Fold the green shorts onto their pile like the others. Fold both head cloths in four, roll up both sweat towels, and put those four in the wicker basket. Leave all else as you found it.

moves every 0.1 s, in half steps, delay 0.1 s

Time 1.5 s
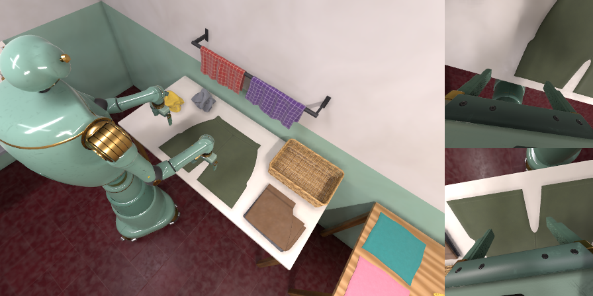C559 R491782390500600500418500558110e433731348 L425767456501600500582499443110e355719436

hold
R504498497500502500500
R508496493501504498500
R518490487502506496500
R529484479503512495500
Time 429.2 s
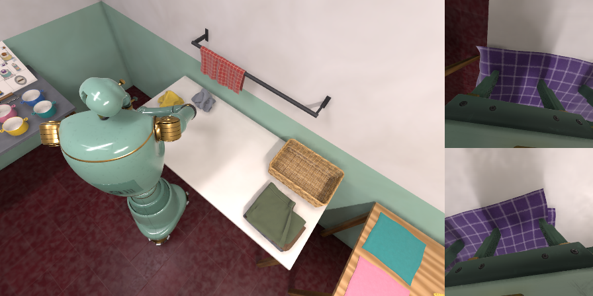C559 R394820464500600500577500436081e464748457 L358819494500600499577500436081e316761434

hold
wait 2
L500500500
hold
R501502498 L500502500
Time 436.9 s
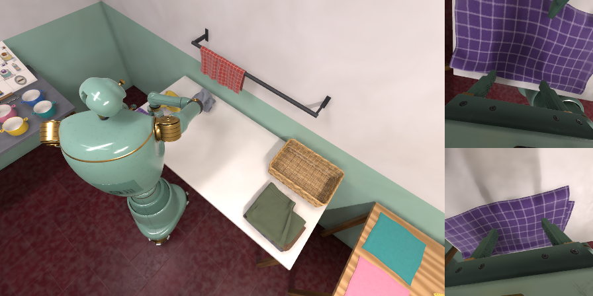C559 R400809481489599487576500436090e471740460 L370808468511599513577500436090e308770418

R467502526 L523504480
R471502521 L520504483
R479502514 L514502489
R487500507 L510500494
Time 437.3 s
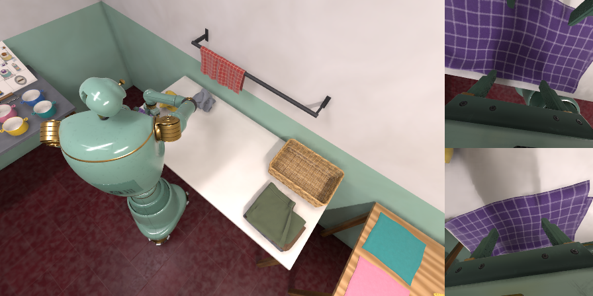C559 R394810486489599487576500435090e464740462 L374809465511599513577500436090e310771417

R494500504
hold
hold
hold
R500506500 L497506501
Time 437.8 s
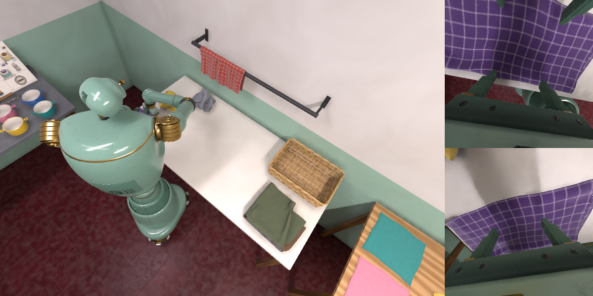C559 R393810486489599487576500435090e463740462 L375809464511599513577500436090e310771417

R499512502 L496512503
R497520501 L496520504
R497524501 L495526506
R497528501 L496526504
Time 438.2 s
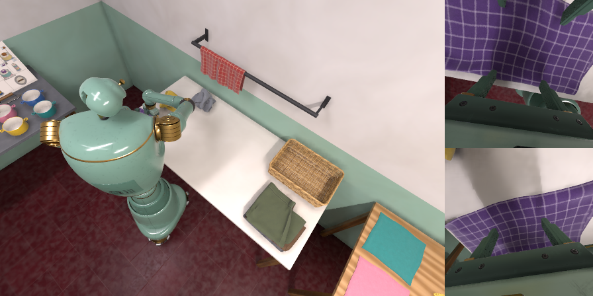C559 R393813487489599487576500435090e461742462 L374813465511599513577500436090e310772416

R496526503 L496526504
R496520503 L496522504
R499516502 L496514503
L497506501
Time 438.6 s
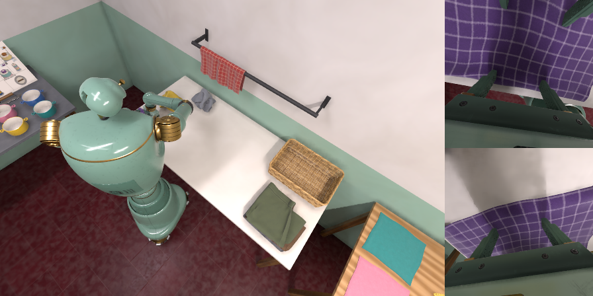C559 R392819487489599487576500435090e459745460 L373818467511599513577500436090e310772415

hold
L500500500
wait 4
R499500502
hold
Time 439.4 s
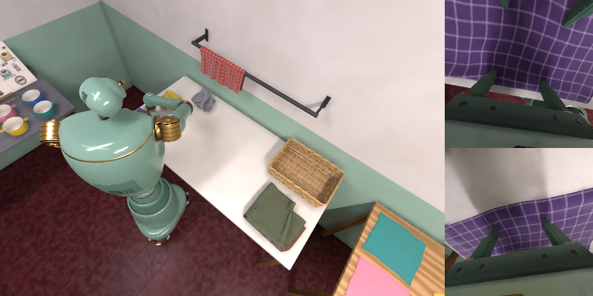C559 R392819487489599487576500435090e459745460 L373819467511599513577500436090e310772415

hold
hold
R501500498 L500502500
R501502498
L501502498
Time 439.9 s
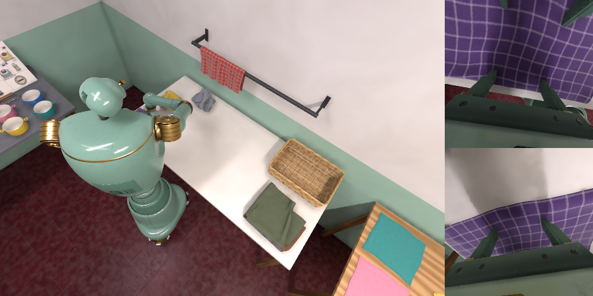C559 R392820488489599487576500435090e459745460 L373819467511599513577500436090e310772415

hold
hold
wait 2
R498502499 L500502500
R500504500 L500504500
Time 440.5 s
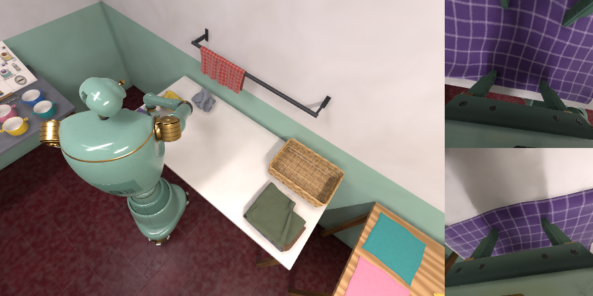C559 R392820488489599487576500435090e459745460 L373819467511599513577500436090e310772415

hold
R500502500
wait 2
R500502500500500500492 L501504498500500500493
hold
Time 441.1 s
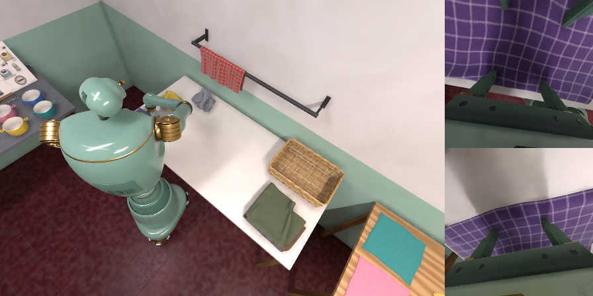C559 R392820487489599487576500435086e458745460 L373819467511599513577500436088e310772415

hold
hold
R502502501501500503494 L500504500500500500493
hold
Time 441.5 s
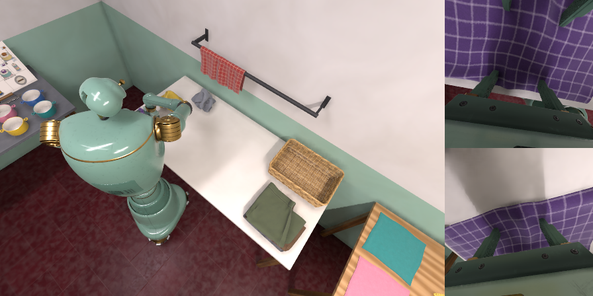C559 R392820487489599487576500436076e458745460 L373819467511599513577500436076e310772415

R500502500500500500500
hold
R500502500500500500493 L498504499500500500494
hold
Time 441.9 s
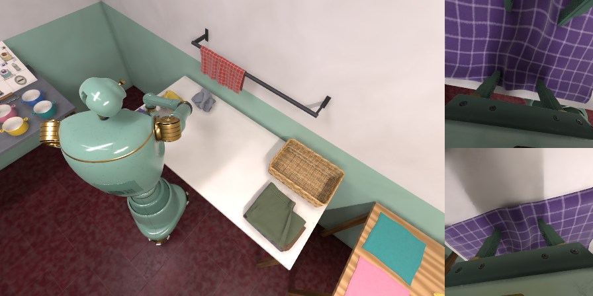C559 R392820488489599487576500436076e458745460 L373819467511599513577500436076e310772415

hold
hold
R503502499500500500494 L500504500500500500493
hold
hold
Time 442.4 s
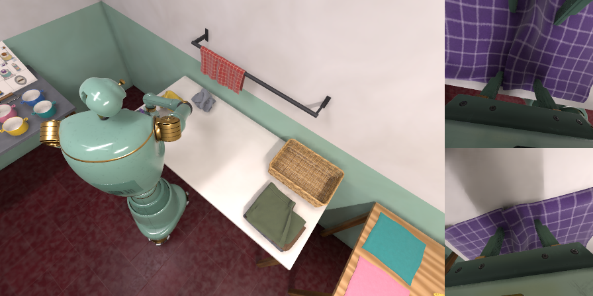C559 R392820487489598487576500436063e458745460 L373819467511599513577500436064e310772415

hold
R500502500502500501494 L500504500500500500494
hold
R500504500500500500500
hold
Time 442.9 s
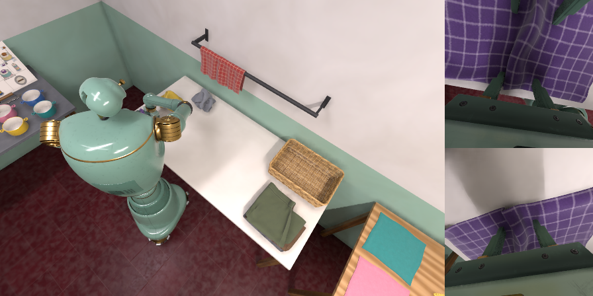C559 R392820487489599487576500436057e458745460 L373819467511599513577500436058e310772415

R502502501500500500493 L498504499500500500493
hold
hold
hold
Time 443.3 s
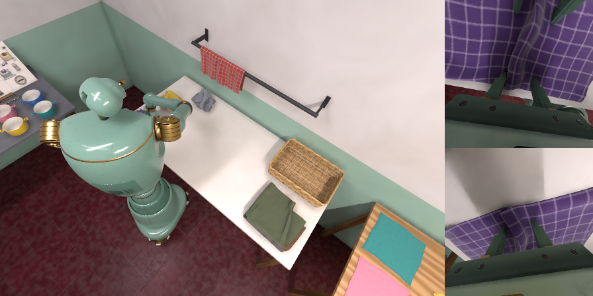C559 R392820487489599487576500436051e458745460 L373819467511599513577500436051e310772415

R500504500500500500494 L500506500500500500494
hold
hold
hold
R500504500500500500493 L500506500500500500493
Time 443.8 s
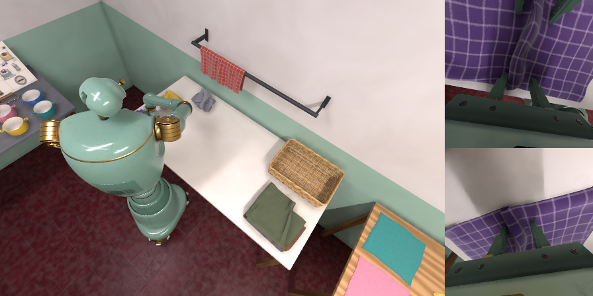C559 R392820488489599487576500436045e458745460 L373819467511599513577500436045e310772415

hold
hold
hold
R501504498499500502493 L498506499500500500493
hold
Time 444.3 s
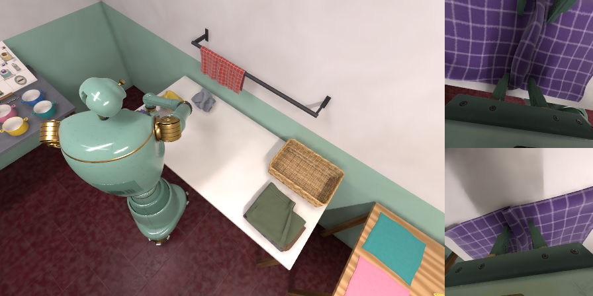C559 R392820488489599487576500436031e458745460 L373819467511598513577500436032e310772415

R503504499500500500500
hold
R502504501500500500494 L498506499500500500493
hold
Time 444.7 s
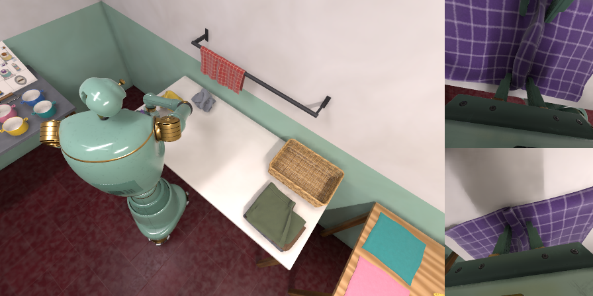C559 R392820488489598487576500436025e458745460 L373819467511598513577500436025e310772415

hold
hold
R501504498500500500493 L498506499499500502494
hold
hold
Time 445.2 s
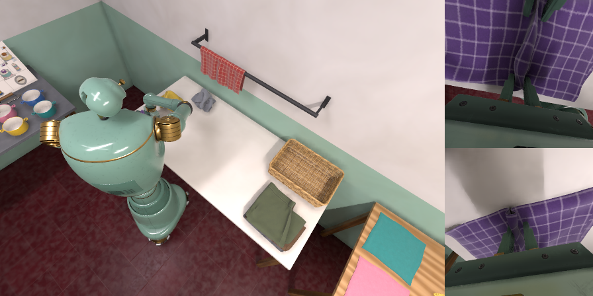C559 R392820487488598487576500436019e458745460 L373819467511598513577500436020e310772415

hold
R502504501500500500493 L500506500500500500492
hold
hold
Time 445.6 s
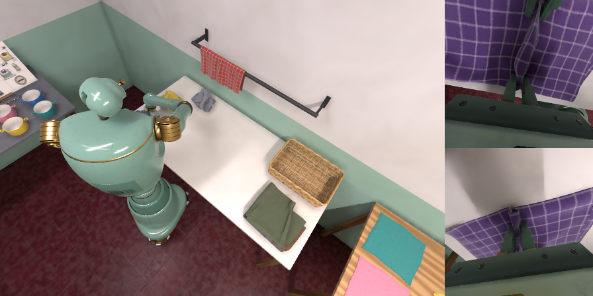C559 R392820488488598487576501436012e458745460 L373819467511598513577500436013e310772415

hold
R501504498501500498495 L498506499500500500495
hold
hold
hold
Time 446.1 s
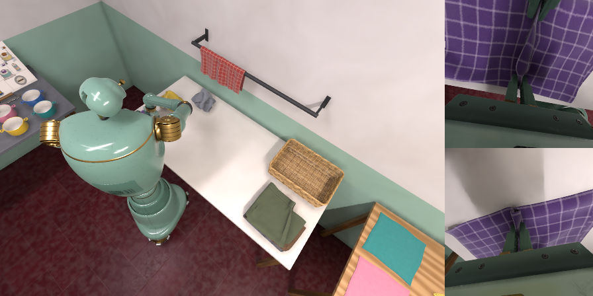C559 R392820488489599487576500436006e458745460 L373819467511598513577500436007e310772415

R503504499500500500495
hold
hold
hold
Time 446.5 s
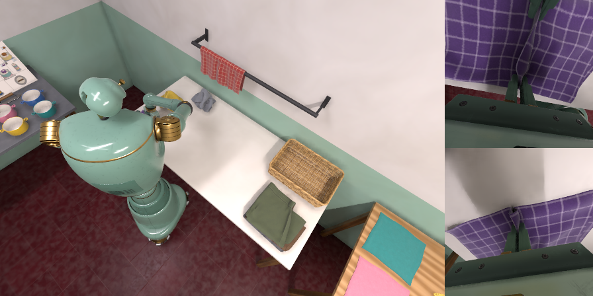C559 R392820487489599488576501435002e458745460 L373819467511598513577500436007e310772415

hold
R501504498498500499500
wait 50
R501500498 L500504500
R501496498 L500498500
R498488499 L502490501
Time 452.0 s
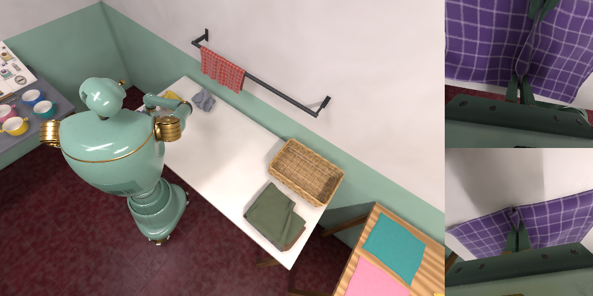C559 R392820487489599487576500436002e458745460 L373819467511599513577500436006e310772415

R498480499 L501480503500500500495
R498476499 L501476503
R498474499 L502476501
R496474500 L502474501
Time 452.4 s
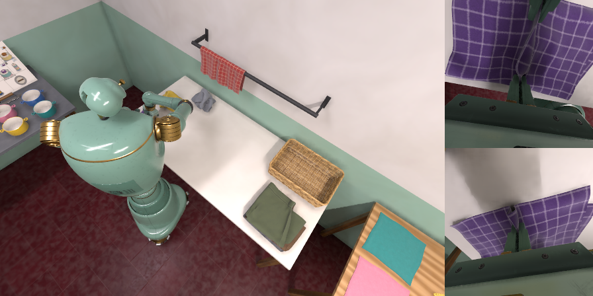C559 R391815487489599487576500435002e459743461 L374814467511598513577500436003e310772417

R497474501 L500474500
R497476501 L500474500
R498478499 L502476501
R498482499 L502484501
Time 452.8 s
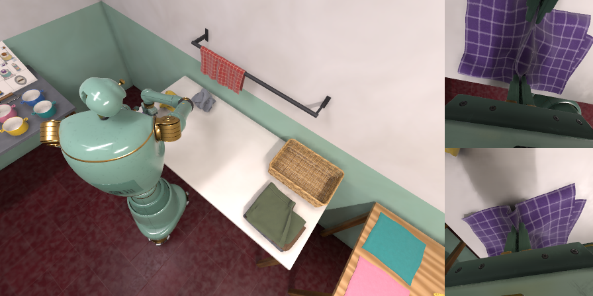C559 R391810488489599487576500435002e460740463 L374809468511598513577500436003e310771418

R500488500 L500490500
hold
hold
R498500499
hold
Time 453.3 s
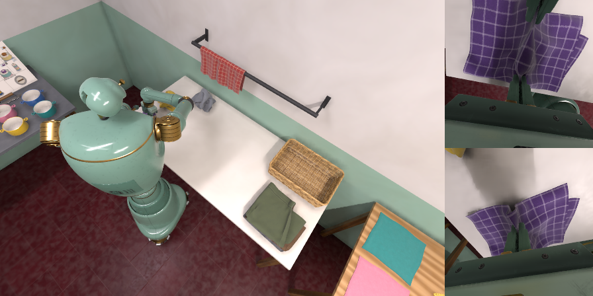C559 R391808488489599487576500435002e460739463 L374807468511599513577500436003e310770419

hold
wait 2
R500496500 L501496498
R500490500 L501490498
R501482498 L500482500
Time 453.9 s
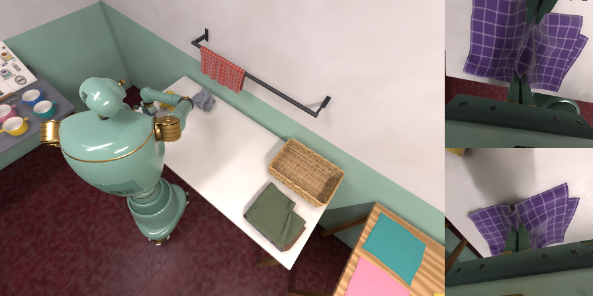C559 R391808488489599487576500436002e460739463 L374807467511599513577500436003e310770419

R500474500 L500474500
R497466501 L498466499
R495462497 L496462500
R494458499 L496458500
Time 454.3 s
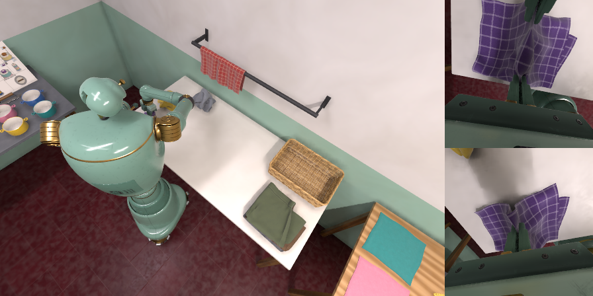C559 R390801488489599487576500435002e461735465 L373801467511598513577500436003e309768422

R494456499499500502500 L494458499501500503500e496486521
R491454500503500504500 L491456500503500504500e495482524
R488452501504500504500 L490452502503500504500e486474531
R486452502504500504500 L485454504504500506500e477460540
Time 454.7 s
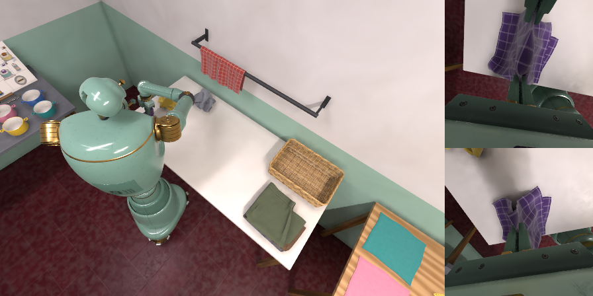C559 R388792488487599489576502435002e462730467 L372791468510598515577502436003e307764428

R483458503504500506500 L483458503504500506500e469452543
R479466503504500506500 L479468503504500506500e469456534
R476476503505500507500 L475476505505500507500e469460525
R468482506508500511500 L467482508508500511500e468462520
